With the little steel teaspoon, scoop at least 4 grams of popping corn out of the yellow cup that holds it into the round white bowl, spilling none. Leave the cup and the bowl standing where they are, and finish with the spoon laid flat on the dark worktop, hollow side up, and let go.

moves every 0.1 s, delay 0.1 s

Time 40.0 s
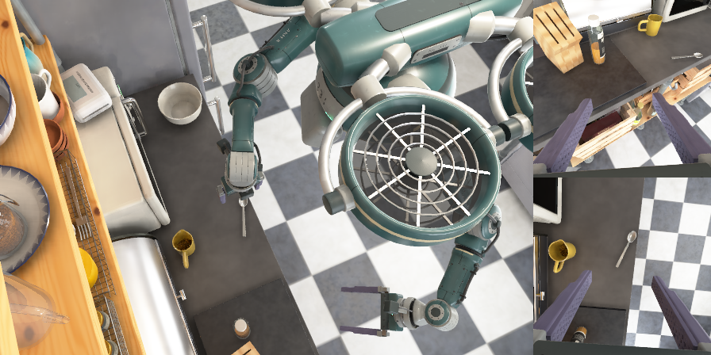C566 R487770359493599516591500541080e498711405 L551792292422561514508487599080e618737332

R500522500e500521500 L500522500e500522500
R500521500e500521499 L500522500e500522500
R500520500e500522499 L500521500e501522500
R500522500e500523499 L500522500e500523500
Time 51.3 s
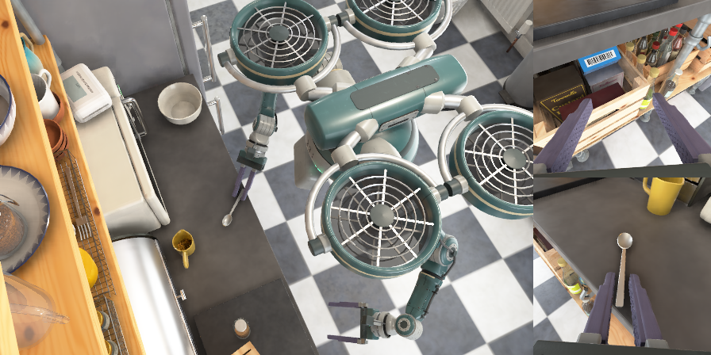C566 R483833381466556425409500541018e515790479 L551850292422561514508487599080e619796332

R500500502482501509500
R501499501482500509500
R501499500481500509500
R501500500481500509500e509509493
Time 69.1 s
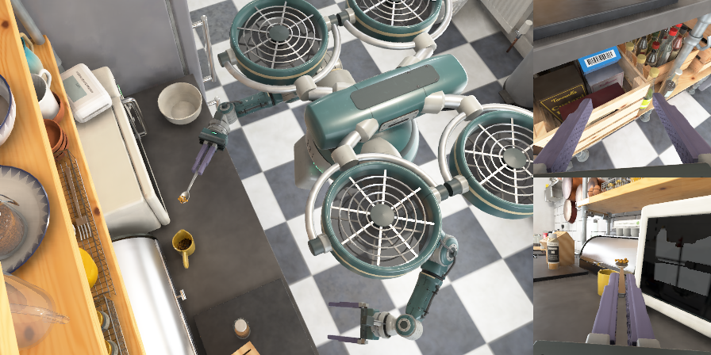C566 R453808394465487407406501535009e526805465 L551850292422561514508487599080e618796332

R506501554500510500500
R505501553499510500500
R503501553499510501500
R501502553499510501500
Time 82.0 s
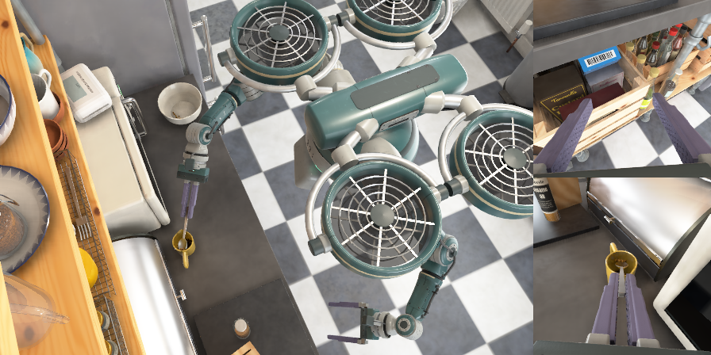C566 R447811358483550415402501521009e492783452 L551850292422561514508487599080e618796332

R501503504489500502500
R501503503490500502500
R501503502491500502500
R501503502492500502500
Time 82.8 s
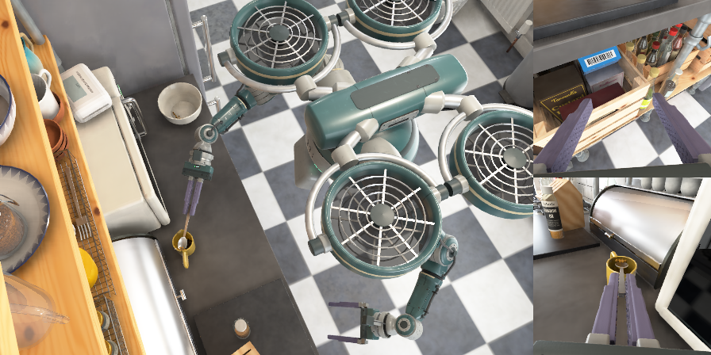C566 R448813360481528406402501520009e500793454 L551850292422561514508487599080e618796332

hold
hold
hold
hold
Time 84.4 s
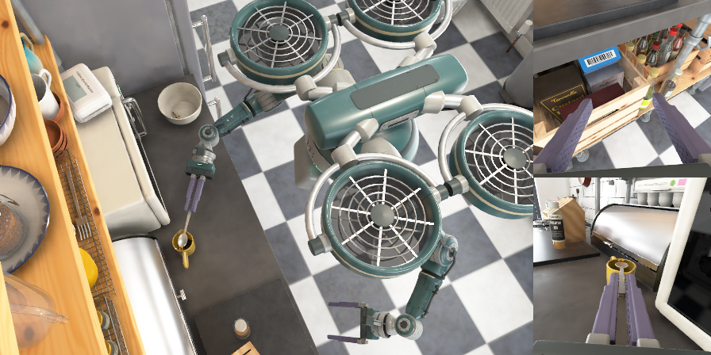C566 R449815363480509402402501520009e507799451 L551850292422561514508487599080e618796332

R500504504488500503500
R501500504491501502500
R501496504495500501500
R501495504
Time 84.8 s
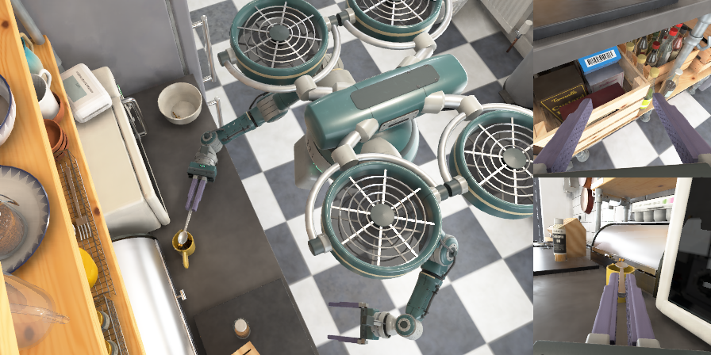C566 R449816365480491402402501520009e509802444 L551850292422561514508487599080e618796332

R500495502
R501498501
hold
hold
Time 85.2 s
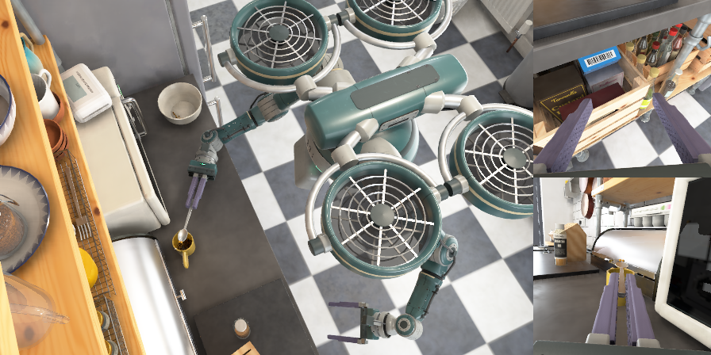C566 R449815366480489403402501520009e509802445 L551850292422561514508487599080e618796332

hold
hold
hold
hold
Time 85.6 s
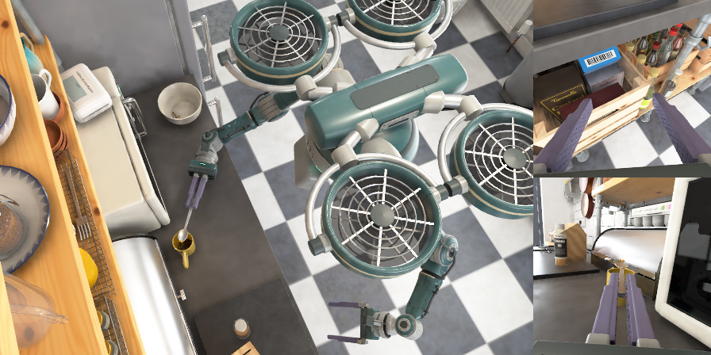C566 R450815366480489403402501520009e510802445 L551850292422561514508487599080e618796332

R500499500502501500500
R500499500504501499500
R501497499509501498500
R501495499513501497500
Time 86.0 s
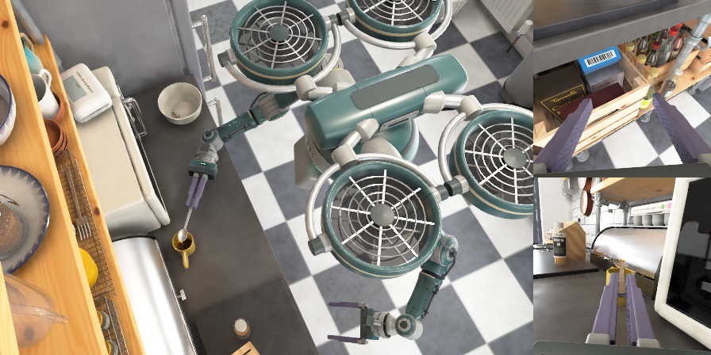C566 R450815366479494402402501521009e510802448 L551850292422561514508487599080e618796332

R501491498516501497500
R501489497518501496500
R500487495519501495500
R499487494519501495500
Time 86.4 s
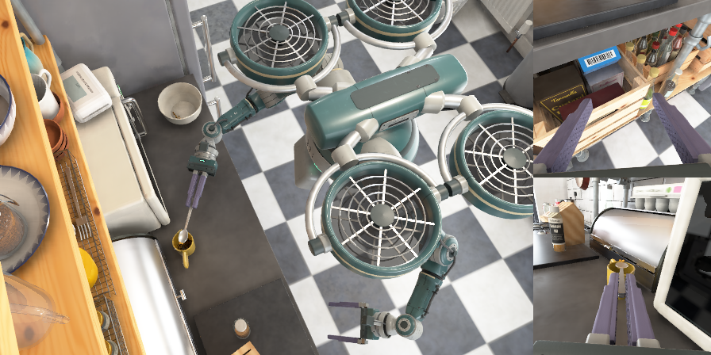C566 R450811365478518404403500523009e503794460 L551850292422561514508487599080e618796332

R499487494518500495500
R499487493519500494500
R497489492520500494500
R497489490520501495500
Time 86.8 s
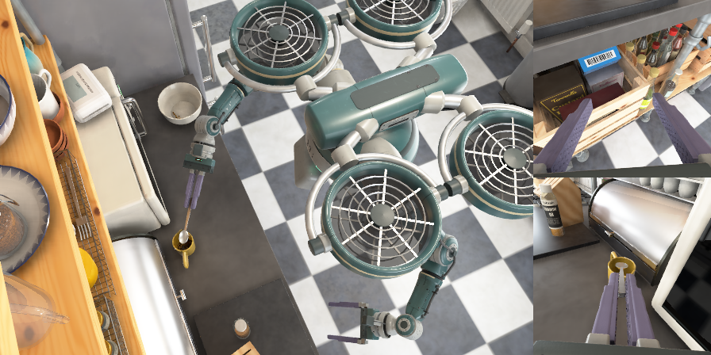C566 R450806362479541411403500523009e494783461 L551850292422561514508487599080e618796332

R497490490520501495500
R498490490520501496500
R498489490520501496500
R499490490520501497500
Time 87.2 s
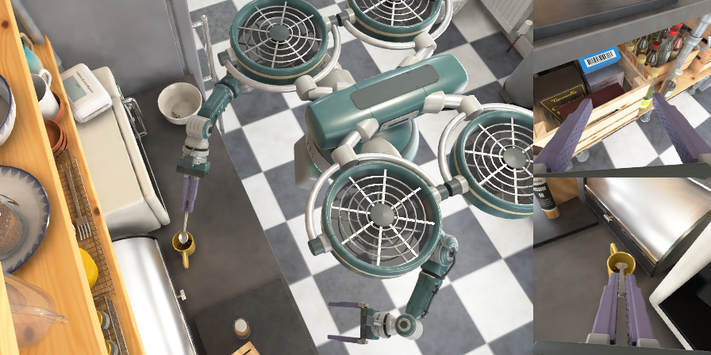C566 R448802359482565426403500524009e486773450 L551850292422561514508487599080e618796332

R499491490520500498500
R498491489520500498500
R498493489518501498500
R499494491515501499500
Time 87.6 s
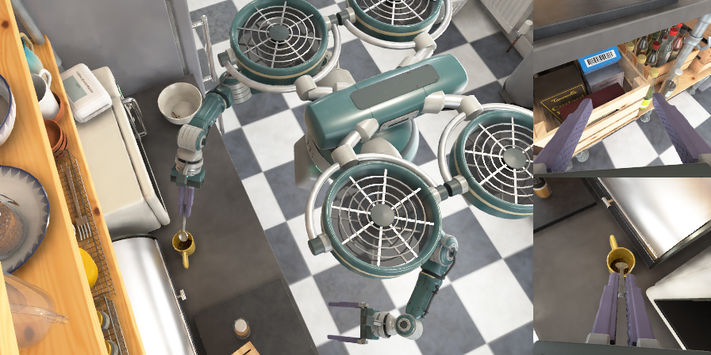C566 R448798354484584448403497524009e483761433 L551850292422561514507487599080e618796332

R500497494511501500500
R500498496507500500500
hold
R499499499501500500500
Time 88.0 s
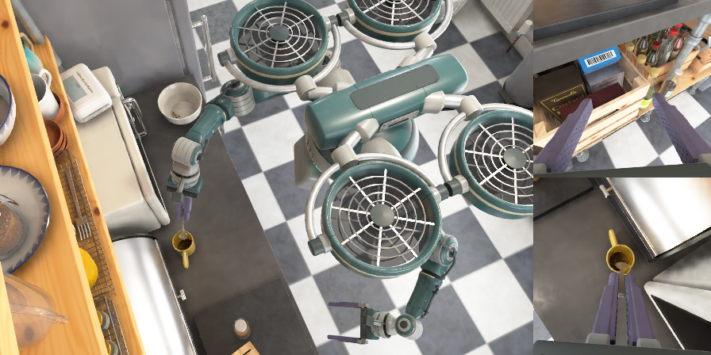C566 R448797351485592463403494524009e486753419 L551850292422561514508487599080e618796332

hold
R500500500
hold
hold
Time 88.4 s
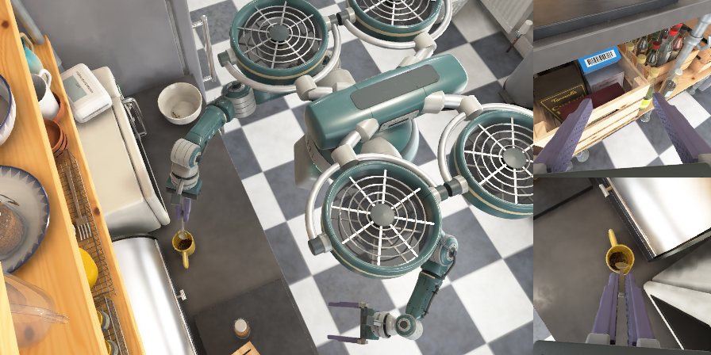C566 R448796351485592464403493524009e486753419 L551850292422561514508487599080e618796332

hold
R500500499501499501500
R501501498502497502500
R503502496505495505500
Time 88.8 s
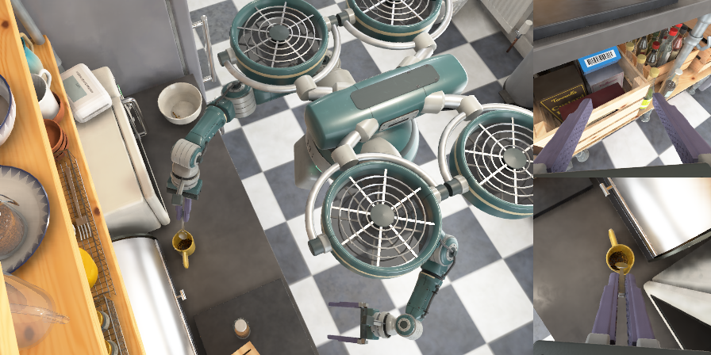C566 R448797351484592464403492523009e486753419 L551850292422561514508487599080e618796332

R505503495507492507500
R506504493508490509500
R506506493509489510500
R507507492510488511500
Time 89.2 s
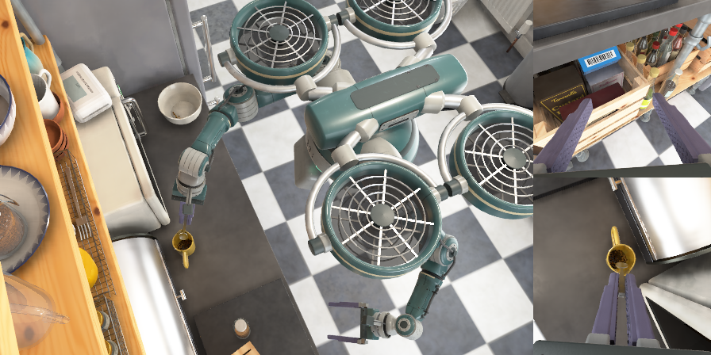C566 R449798349478593471402481510009e487752416 L551850292422561514508487599080e618796332

R508507493510488512500
R508507494510488512500
R508508494510488511500
R506509495511487508500
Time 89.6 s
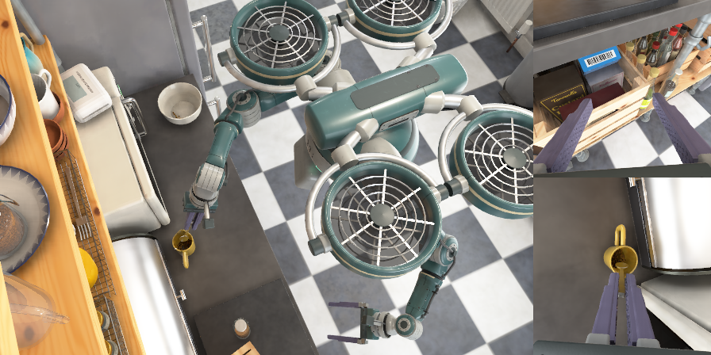C566 R453802346466592481408463488009e490753410 L551850292422561514508487599080e618796332

R504510497511486506500
R501510499511485503500
R499510499511485501500
R498508499510487499500
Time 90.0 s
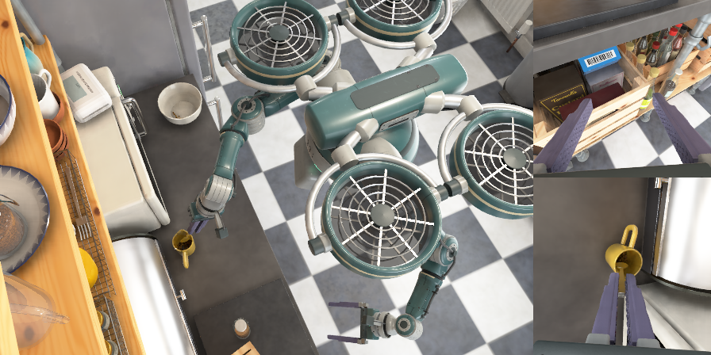C566 R454805345463592487414461466009e492753407 L551850292422561514508487599080e618796332

R498507499508490499500
R498507500505493500500
R499508500
R499506500500499499500
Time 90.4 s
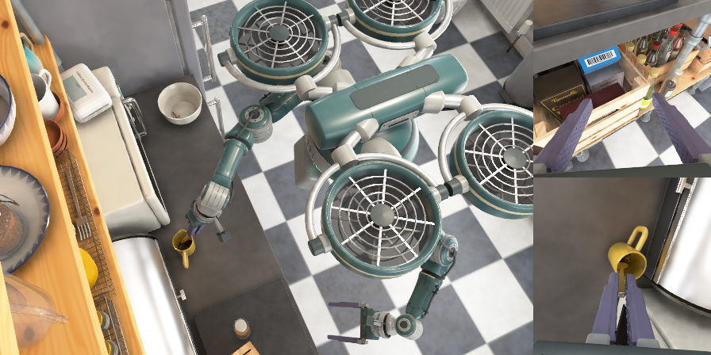C566 R453808345466593491419466452009e497753400 L551850292422561514508487599080e618796332

R498502500498500497500
R498499501495499493500
R496498503492500490500
R495498504489503489500
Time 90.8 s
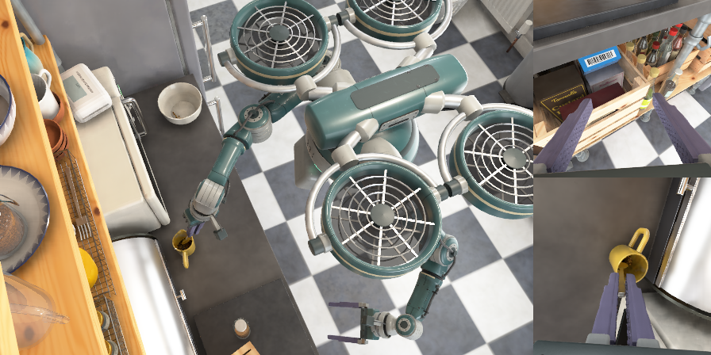C566 R452809345472595487418469452009e497753401 L551850292422561514508487599080e618796332

R496498504489506489500
R496499503489510489500
R496500502490513490500
R497501502490514491500
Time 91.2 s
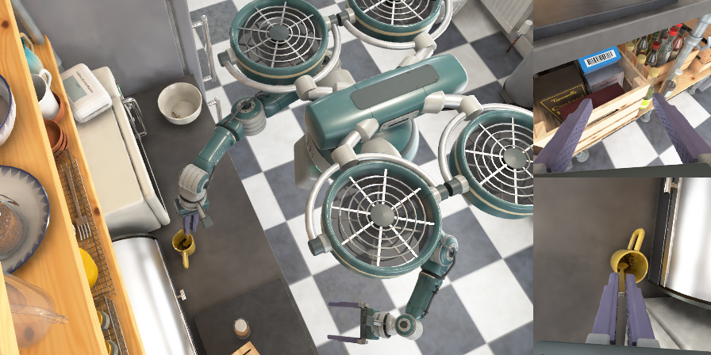C566 R451809347485596475409477466009e493754406 L551850292422561514508487599080e618796332

R497500502490514491500
R496501503489513491500
R495502504488513491500
R494503505488513491500
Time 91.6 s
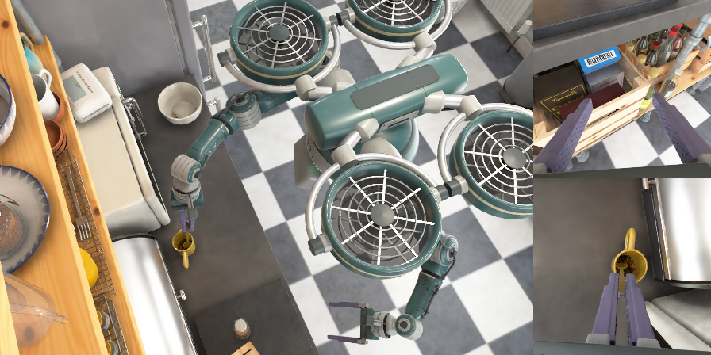C566 R449809348491593463402485487009e489756412 L551850292422561514508487599080e618796332

R494503505488511491500
R495504504487505494500
R496505505487500498500
R497505504489497501500
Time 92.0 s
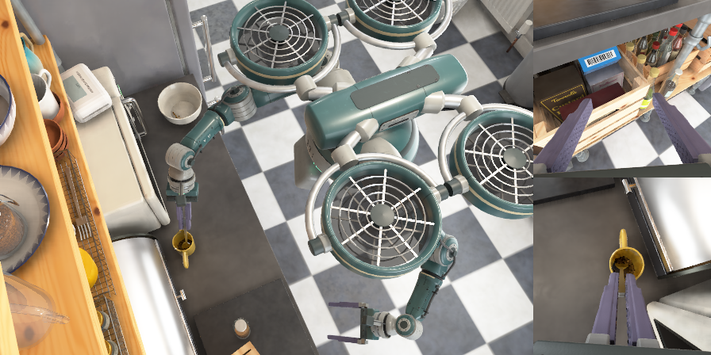C566 R447810350495586448400494500009e486761422 L551850292422561514508487599080e618796332

R499503503492497502500
R500501502494498501500
R500499502495500500500
R500497503494500500500
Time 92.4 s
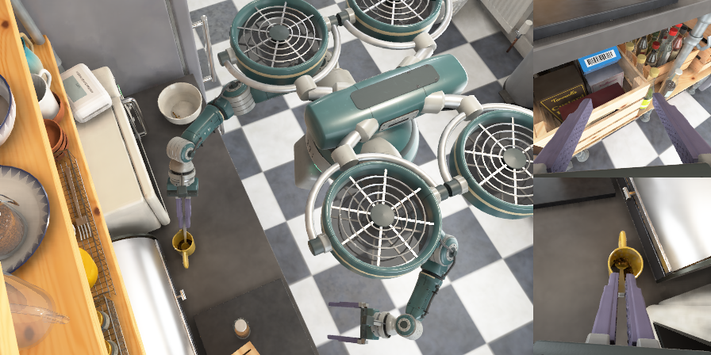C566 R446812351496579439400493498009e485767429 L551850292422561514508487599080e618796332

R500496504493501500500
R500497507490503499500
R501497509487505499500
R502499510485506499500
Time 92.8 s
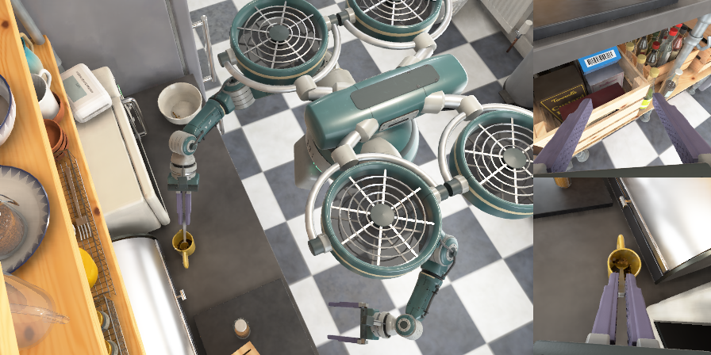C566 R446810354493570429400493503009e485772439 L551850292422561514508487599080e618796332

R502500510484507498500
R502501509483507498500
R502502508482507499500
R502504507482506500500
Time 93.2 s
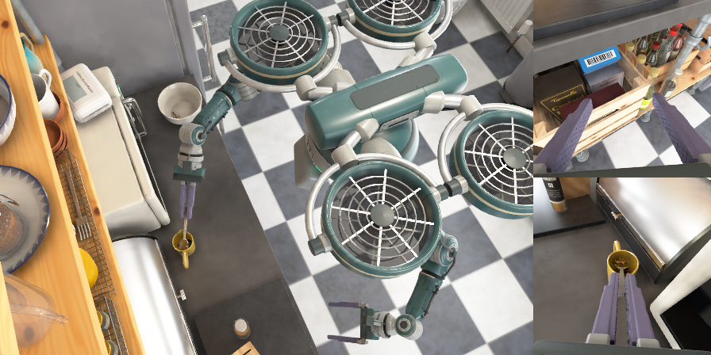C566 R447810357488555417401497512009e488778449 L551850292422561514508487599080e618796332

R502505507482506501500
R502505506484504501500
R502505505486503502500
R501504502490502501500
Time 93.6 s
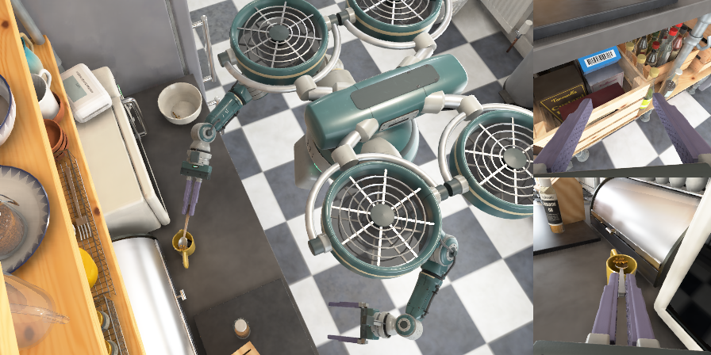C566 R448812360482534408402500520009e496787456 L551850292422561514508487599080e618796332

R502503501494502501500
hold
hold
hold
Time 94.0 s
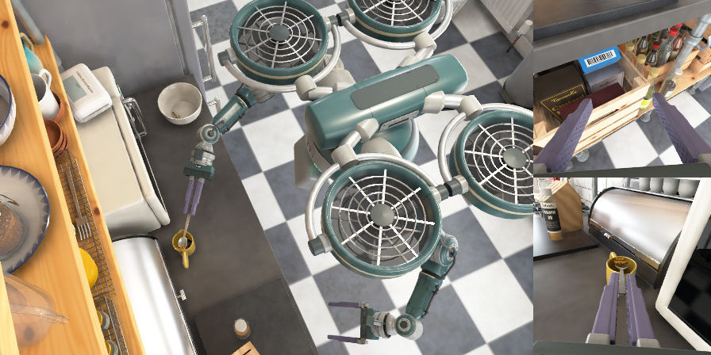C566 R448813360479526406402500522009e500792456 L551850292422561514508487599080e618796332

hold
hold
hold
hold
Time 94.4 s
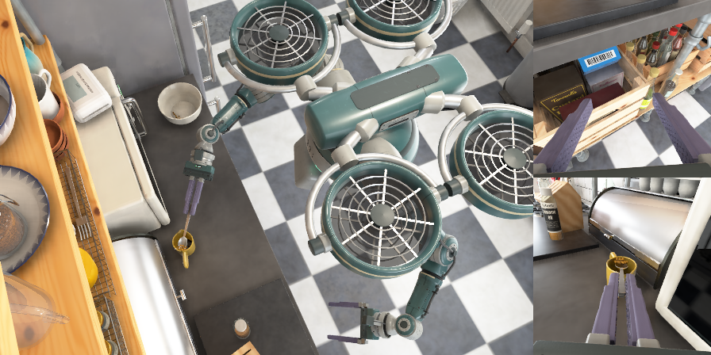C566 R448813360479526406402500522009e500792456 L551850292422561514508487599080e618796332

hold
hold
R500500500498500500500
R500501500497500501500
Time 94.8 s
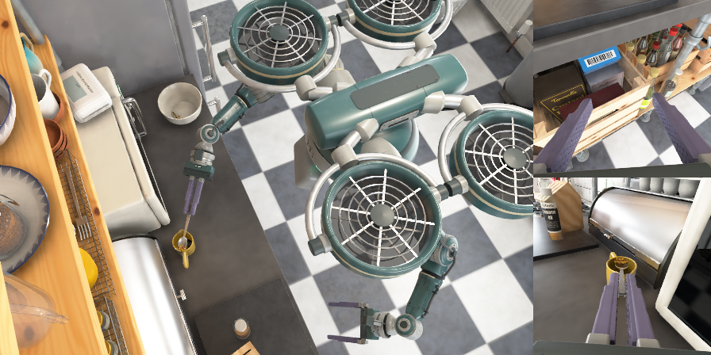C566 R448813360479526406402500522009e500792456 L551850292422561514508487599080e618796332

R501501501
R501500503499500500500
R501500505498500500500
R501502505494500501500
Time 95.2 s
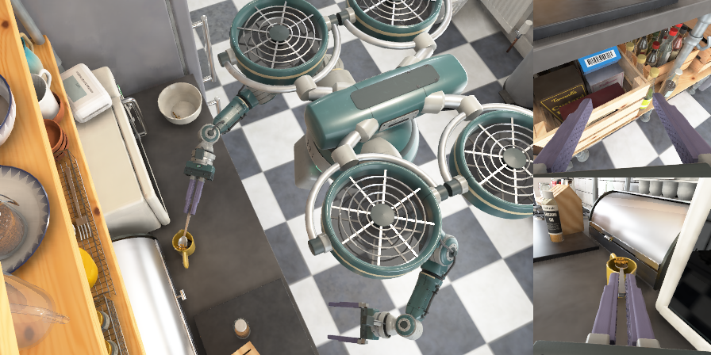C566 R449813361479523405402501522009e501793456 L551850292422561514508487599080e618796332

R502504505490500502500
R501506506486500503500
R501507506484500504500
R501507505483500504500
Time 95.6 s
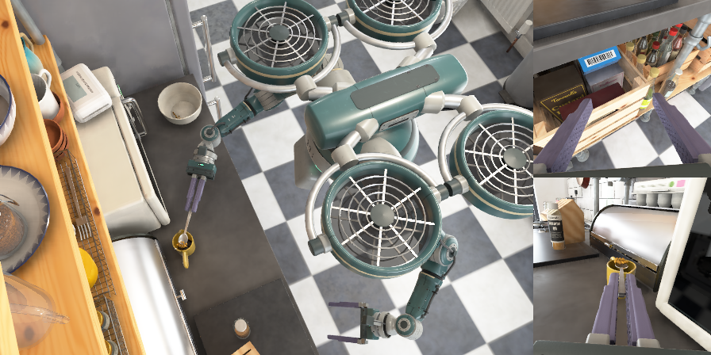C566 R449815364479505402402501521009e508800451 L551850292422561514508487599080e618796332

R501503504486500504500
R501499504490500503500
R501495504494500502500
R501493504
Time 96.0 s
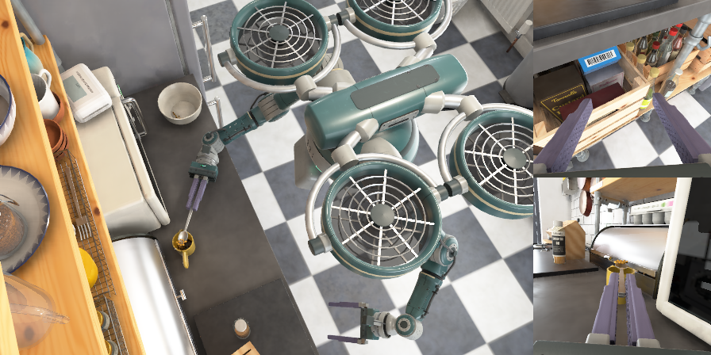C566 R450816365479489403402501521009e510802445 L551850292422561514508487599080e618796332

hold
R500498501
R500500500499500500500
hold
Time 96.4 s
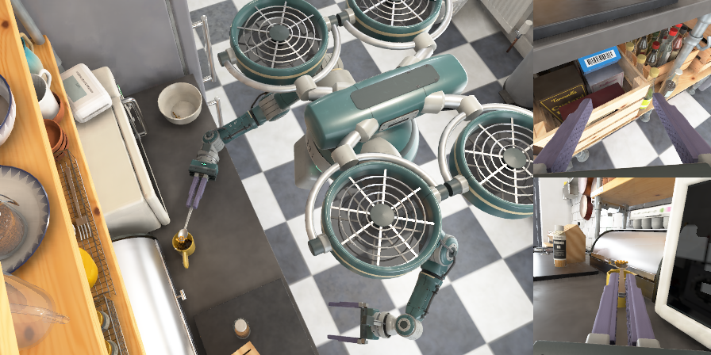C566 R450814366479488403402501521009e510803446 L551850292422561514508487599080e618796332

hold
hold
hold
hold
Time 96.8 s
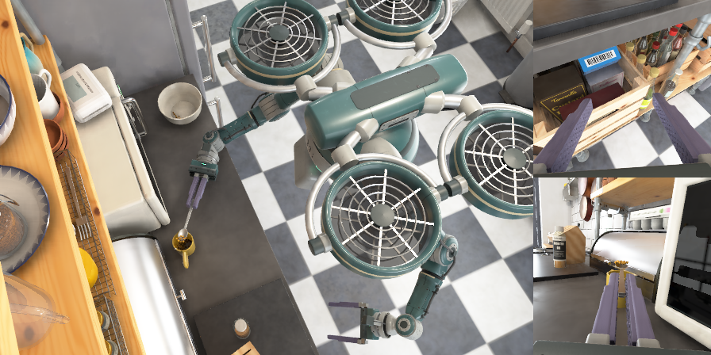C566 R450814366479487403402501521009e510802445 L551850292422561514508487599080e618796332

hold
R501498502498501500500
R501496504496501500500
R502492509494502501500
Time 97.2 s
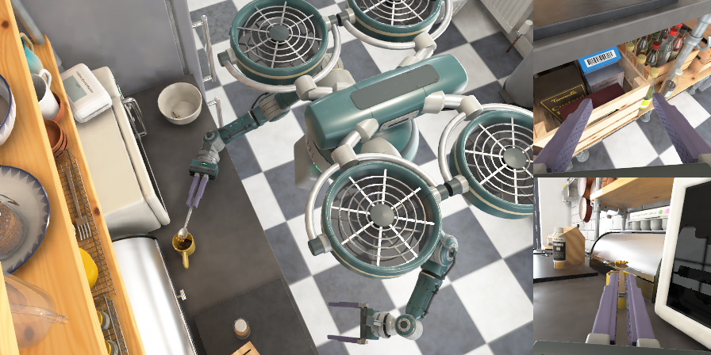C566 R450813367478485404402501522009e511803445 L551850292422561514508487599080e618796332

R502487515494504501500
R504485527497506501500
R507486538500507500500
R509489548502508500500
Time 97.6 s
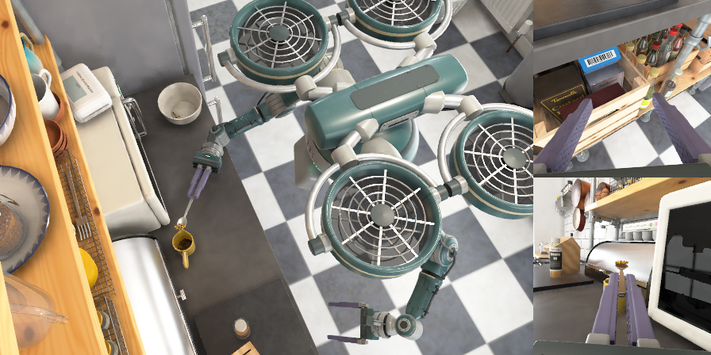C566 R451809375472481406404501528009e515805450 L551850291422561514508487599080e618796332

R510494552502509500500
R509498554501510500500
R508500554500510500500
R506501554500509500500
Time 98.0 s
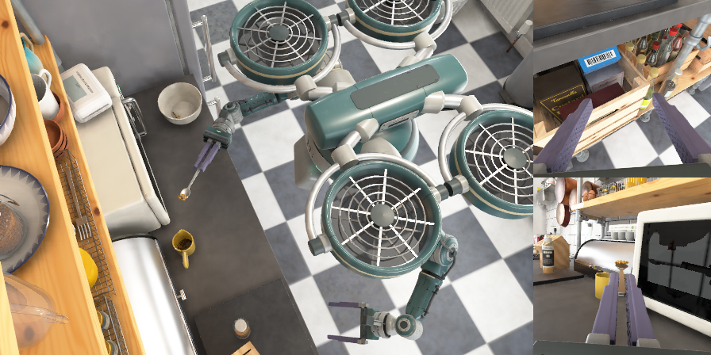C566 R455807396460484410409501540009e528804466 L551850292422561514508487599080e618796332

R505501554500509500500
R503502554499510501500
R503502554499510501500
R501502554499509500500
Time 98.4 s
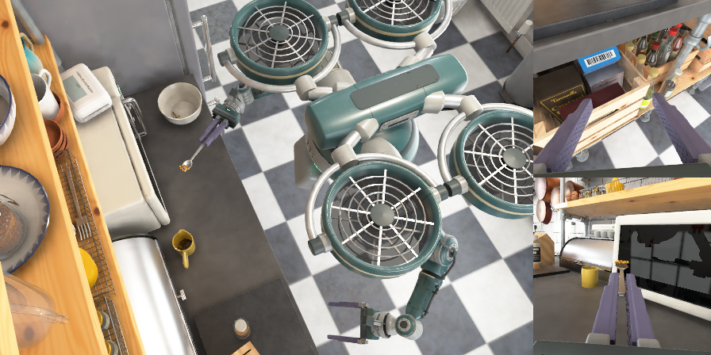C566 R457807420447484417415501553009e541801475 L551850292422561514508487599080e618796332

R500502553500508500500
R499503553500509500500
R498503554499509500500
R497503554499509500500
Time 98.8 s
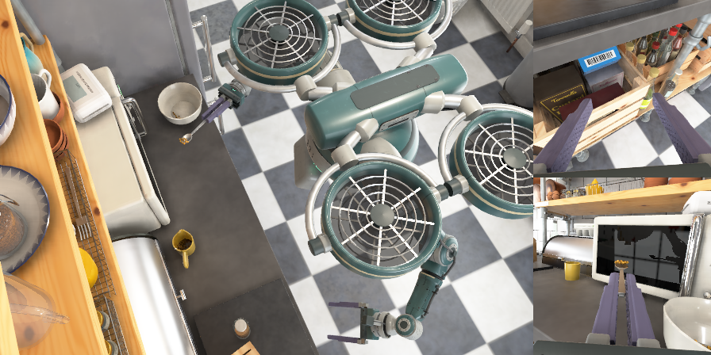C566 R457808439439484422421501562009e544799478 L551850292422561514508487599080e618796332

R495503553500509501500
R495503552500508501500
R494504552500508500500
R493503552501508499500
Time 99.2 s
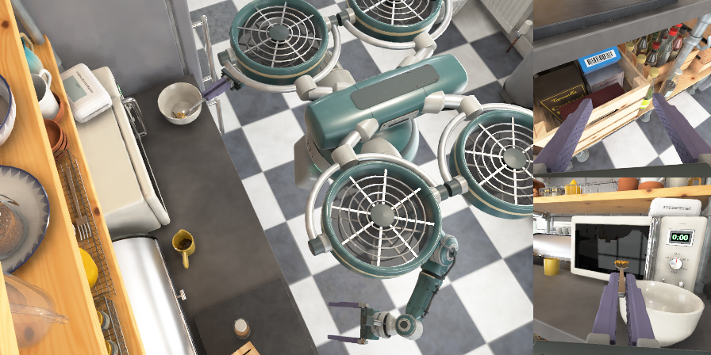C566 R454809463430484430429500571009e541796482 L551850292422561514508487599080e618796332

R493504547503508497500
R494503531506505492500
R496502513510503488500
R497501502512501485500
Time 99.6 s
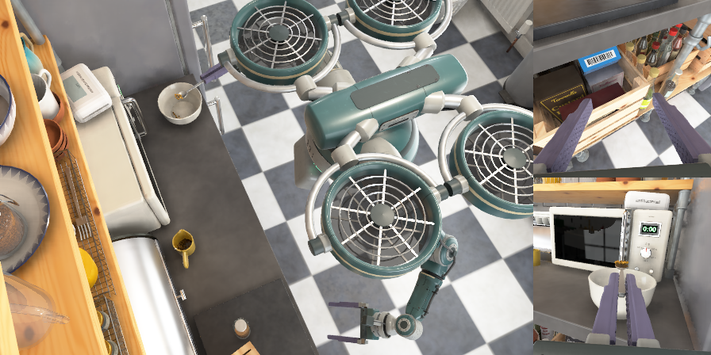C566 R452810476425494434434501575009e538792485 L551850292422561514508487599080e618796332

R497501499513500486500
R496500497515498490500
R495500497517497494500
R496500497518495499500
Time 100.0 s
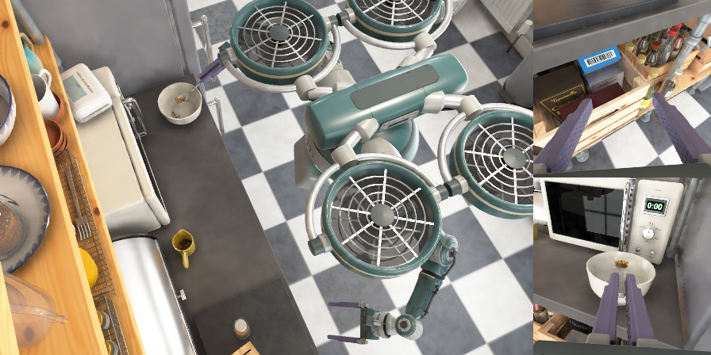C566 R451810475426520435433496575008e544783492 L551850292422561514508487599080e618796332

R496500497518494502500
R497500497518493503500
R497499496518493503500
R497500496517493503500e496493503
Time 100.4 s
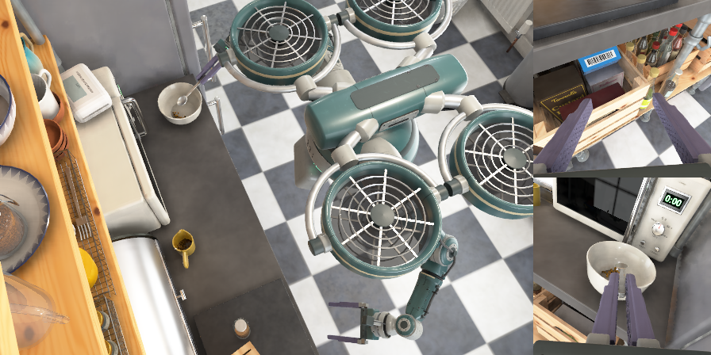C566 R449810474432537437427474563009e542775496 L551850292422561514508487599080e618796332

R497500496515494503500e497498501
R498500497513495503500e498500500
R499500497510496502500
R499500498507497501500e499501500
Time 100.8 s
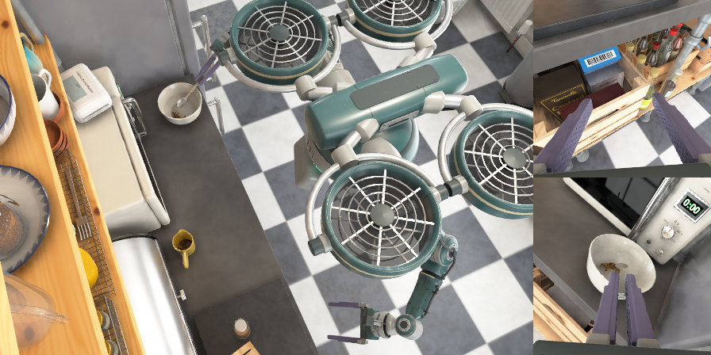C566 R448810472435545439424461553009e541775497 L551850292422561514508487599080e618796332

R499500499504498501500
hold
hold
hold
